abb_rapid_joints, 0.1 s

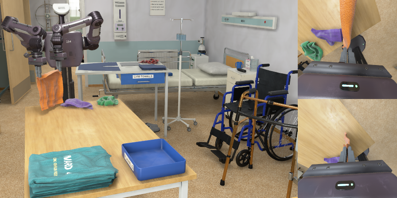R joints 130 31 -128 88 -76 35 1, 539 -214 1106, 0 1 -100, -66 -75 0, 4. L joints 131 2 -104 105 -66 36 -23, 363 -71 1106, 0 -1 -100, -62 -78 0, 4. Torso joints 760. Base. Camera 2735 -262 1530, -90 33 -27, 34 94 0
T_ROB_R: MoveAbsJ [130.2,30.5,-128.3,87.9,-76.0,34.5,1.5], vmax, fine, tool0;
T_ROB_R: g_MoveTo 3.8;
T_ROB_L: MoveAbsJ [131.4,2.4,-104.3,104.6,-66.1,36.4,-23.4], vmax, fine, tool0;
T_ROB_L: g_MoveTo 3.6;
Set_torso [760.0];
Set_base [0.0,0.0,0.0];

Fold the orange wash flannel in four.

T_ROB_R: MoveAbsJ [133.1,29.7,-129.3,87.2,-76.5,36.9,4.9], vmax, fine, tool0;
T_ROB_R: g_MoveTo 0.0;
T_ROB_L: MoveAbsJ [135.0,5.0,-106.1,104.4,-66.8,39.9,-33.8], vmax, fine, tool0;
T_ROB_L: g_MoveTo 0.0;
Set_base [-0.1,-0.1,0.0];
